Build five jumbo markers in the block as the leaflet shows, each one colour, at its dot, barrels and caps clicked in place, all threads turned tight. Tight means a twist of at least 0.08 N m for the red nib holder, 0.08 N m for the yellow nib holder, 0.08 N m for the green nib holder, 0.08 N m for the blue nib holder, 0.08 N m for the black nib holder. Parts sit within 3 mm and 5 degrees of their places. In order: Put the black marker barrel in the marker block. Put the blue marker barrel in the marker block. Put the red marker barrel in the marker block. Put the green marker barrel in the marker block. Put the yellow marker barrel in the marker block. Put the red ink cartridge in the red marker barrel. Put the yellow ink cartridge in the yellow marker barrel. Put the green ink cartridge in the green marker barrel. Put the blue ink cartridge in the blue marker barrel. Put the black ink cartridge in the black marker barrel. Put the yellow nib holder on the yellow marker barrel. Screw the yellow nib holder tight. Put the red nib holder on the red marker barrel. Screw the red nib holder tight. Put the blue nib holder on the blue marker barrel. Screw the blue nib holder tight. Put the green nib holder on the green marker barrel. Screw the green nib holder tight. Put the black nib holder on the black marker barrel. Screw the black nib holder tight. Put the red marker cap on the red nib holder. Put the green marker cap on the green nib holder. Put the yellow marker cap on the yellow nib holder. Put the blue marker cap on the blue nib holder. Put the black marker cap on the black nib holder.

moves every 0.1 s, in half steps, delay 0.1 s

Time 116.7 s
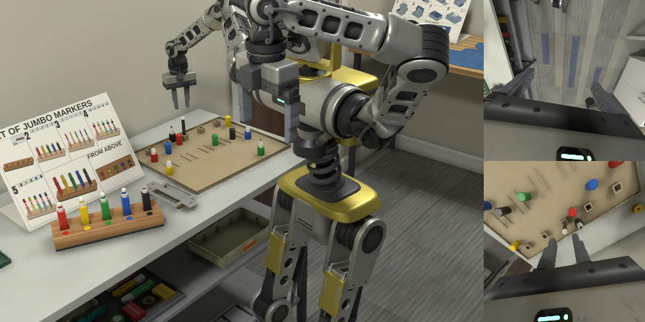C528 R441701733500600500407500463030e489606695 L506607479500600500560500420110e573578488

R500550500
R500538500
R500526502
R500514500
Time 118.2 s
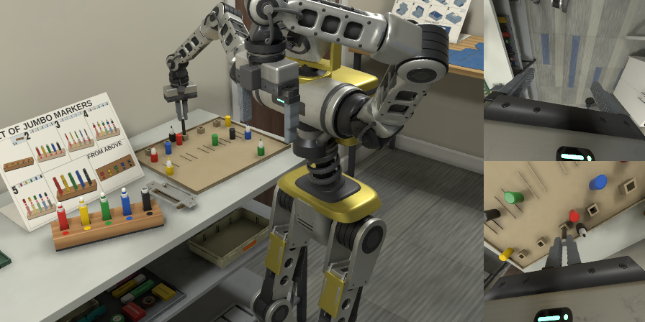C528 R441710733500600500407500463010e486611696 L506607480500600500560500420110e573578488

R492436440500486500500
R490448416500478498500
R487462404498470499500
R487472400498464500500
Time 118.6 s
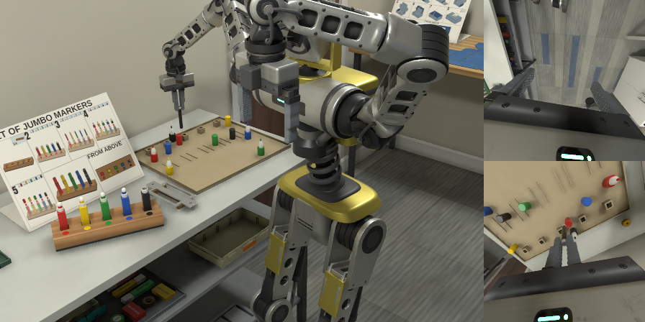C528 R440697722500600501411500454010e490599692 L506607480500600500560500420110e573578488

R487474400498462500500
R488476398500462500500
R488478398500462500500
R486480398498464500500
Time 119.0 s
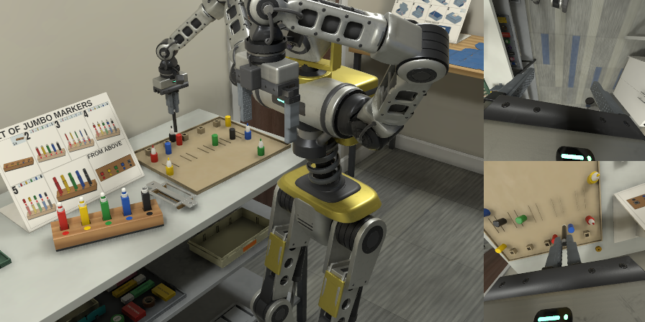C528 R437691700500600501427500432010e492591688 L506607480500600500560500420110e573578488

R486480398498464500500e488478482
R488480398500462500500
R488482396500462500500
R486484397498464499500
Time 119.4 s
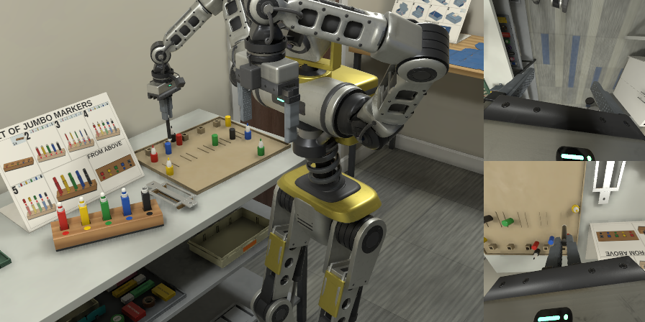C528 R434686679499600501449500414010e490586684 L506607480500600500560500420110e573578488

R486484397498464499500
R488484398498464500500
R488484398498462500500
R488486398500462500500e452508487
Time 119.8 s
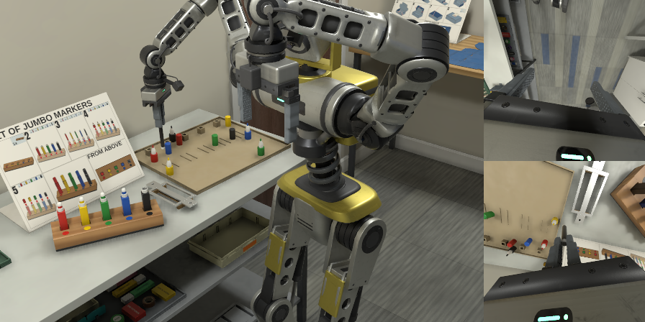C528 R431683656500600500474500404010e484585681 L506607480500600500560500420110e573578488

R486488397500464500500e442512483
R486488397498464500500e438518482
R486488397498462500500e433522479
R486490397498462500500e427522470
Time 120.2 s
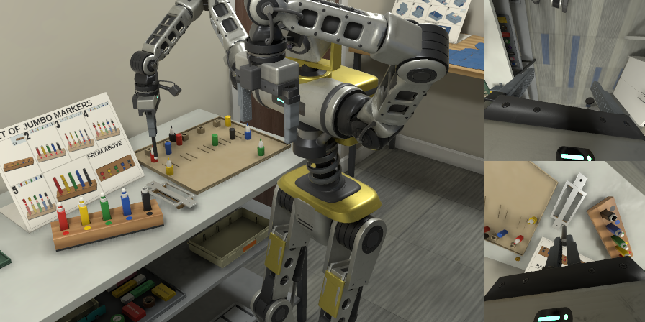C528 R428680634500600501501501400010e472588678 L506607479500600500560500420110e573578488

R486494397498464500500e426518456
R486498398498468500500e432506440
R487504404498474500500
R491514428498484500500
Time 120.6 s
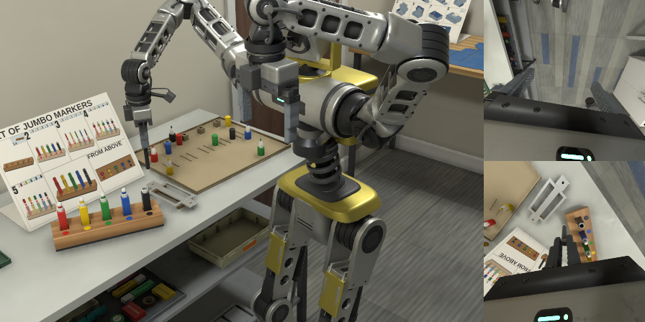C528 R426679613500600501527501404011e457591668 L506607480500600500560500420110e573578488

R494522456498492500500
R495518481
hold
hold
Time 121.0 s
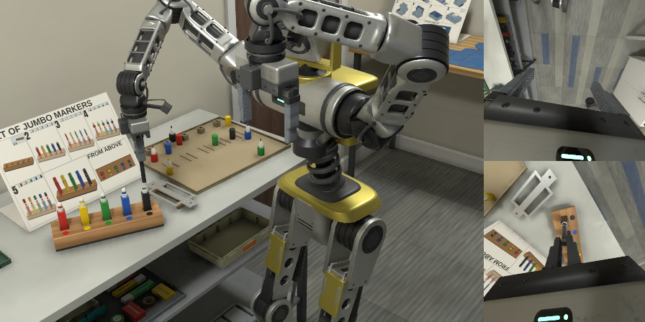C528 R424682602500600500535500406011e450591659 L506607480500600500560500420110e573578488

hold
R500506502
R499514504502500500500
R500518502
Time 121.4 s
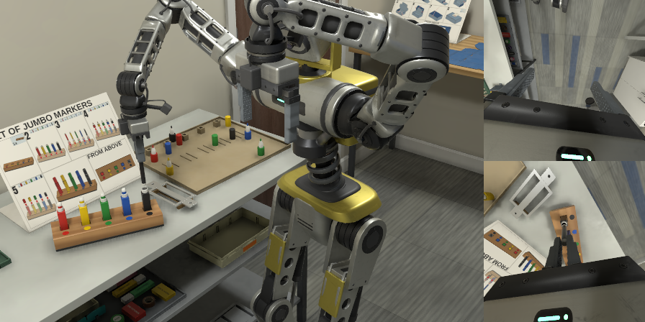C528 R424683602500600500535500406011e450591659 L506607480500600500560500420110e573578488

R500516500
R500516500
R500522500
R500536500
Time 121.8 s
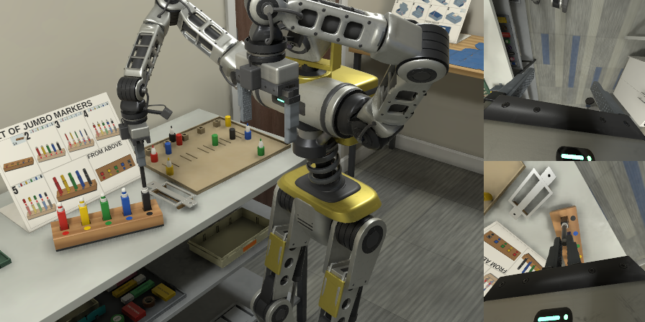C528 R424686602500600500535500406011e448592657 L506607480500600500560500420110e573578488

R500546500
R500554500
R500556500
R500550500
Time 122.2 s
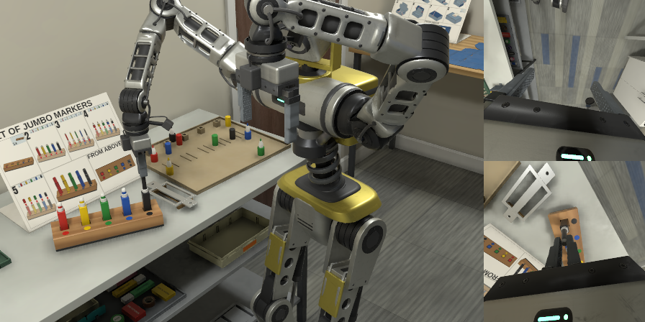C528 R424696602500600500535500406011e444595654 L506607480500600500560500420110e573578488

R500540500
R500524500
R500512500
hold
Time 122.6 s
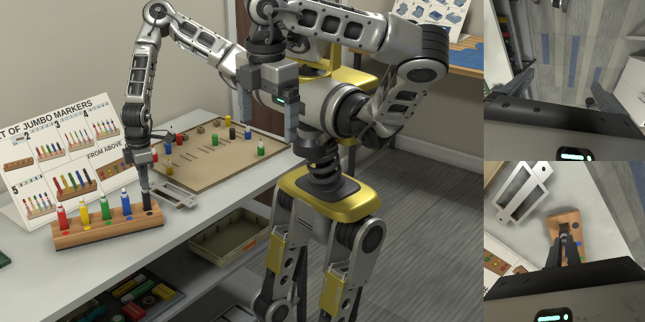C528 R424704602500600500535500406011e440598650 L506607480500600500560500420110e573578488

hold
hold
R500502500500500500516
hold
hold
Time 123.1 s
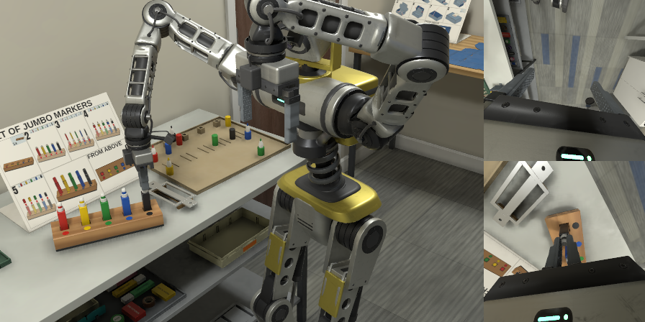C528 R424705602500600500535501406021e440598650 L506607480500600500560500420110e573578488

hold
R499486504
R501466512
R504456534500504500500
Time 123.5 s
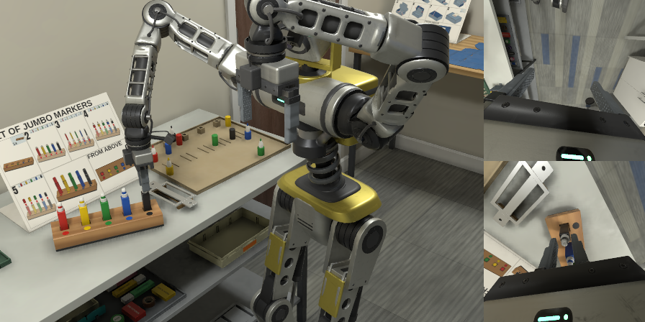C528 R424704602500600501535501406027e441598651 L506607479500600500560500420110e573578488

R508464568500506500500e546488573
R512480592500508500516e557494583
R513492600500510500500e561494576
R514500602500512500500e561488559
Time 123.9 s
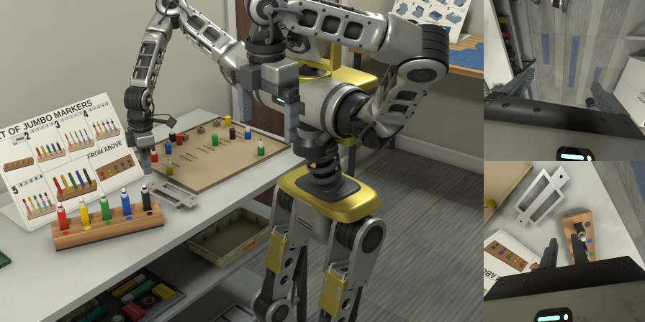C528 R426697615500600500531500405037e450596665 L506607480500600500560500420110e573578488

R514504603502510500500e561478541
R514508603502510500500e556474528
R512510604502512500500e552476520
R511512604502512500500e545482518
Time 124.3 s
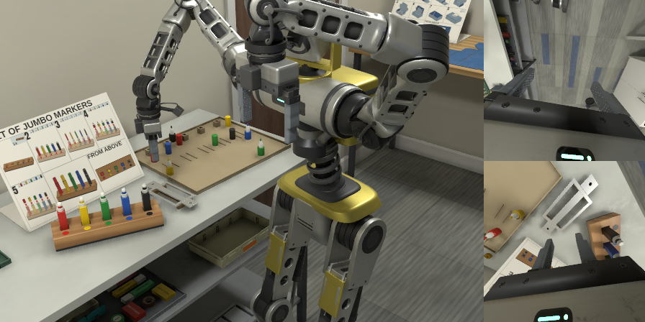C528 R429697636500600499524500403043e463592676 L506607480500600500560500420110e573578488

R512516604502510500500e539490517
R513522598502510500500e529498518
R512530592502510500500e519508518
R509534572500508500500e506514515
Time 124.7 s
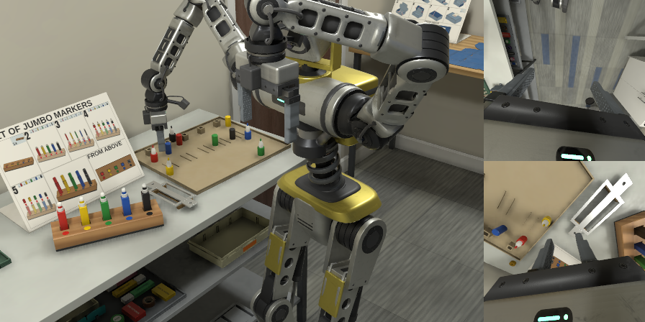C528 R431701658500600500516500401043e472590680 L506607480500600500560500420110e573578488

R504536544e492518508
R503528520e488516503
R502514508502500500500e492508500
Re498500500
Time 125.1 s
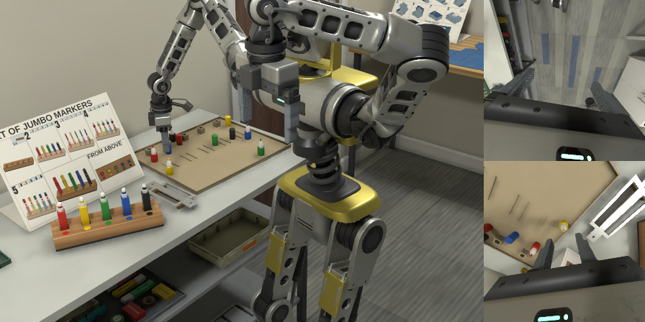C528 R433708669500600499512499401043e471594682 L506607480500600500560500420110e573578488

hold
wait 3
R500500498
hold
hold
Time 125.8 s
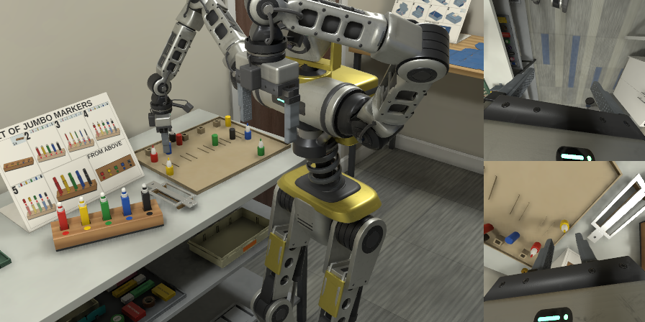C528 R433708669500600500512500401043e471594682 L506607480500600500560500420110e573578488

hold
R502522500
R504546499
R504560499
R502562501
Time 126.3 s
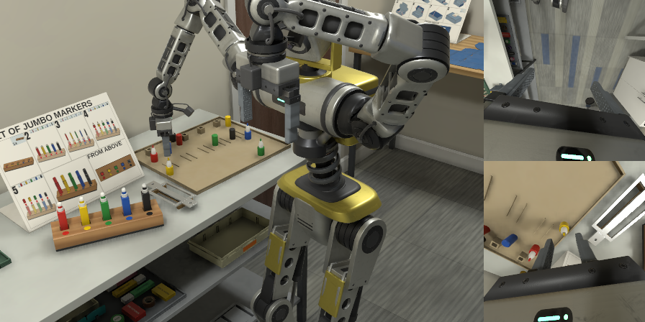C528 R433713669500600500512500401043e468596682 L506607479500600500560500420110e573578488

R502558500
R500548500
R498536500
R500524500
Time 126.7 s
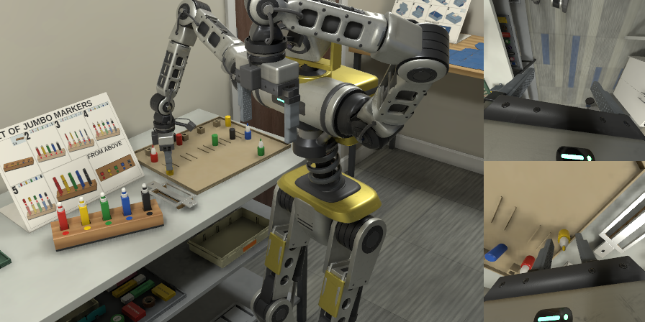C528 R433725669500600500512500401043e462605683 L506607480500600500560500420110e573578488

R500512502
hold
R500500500
R500500500500500500460
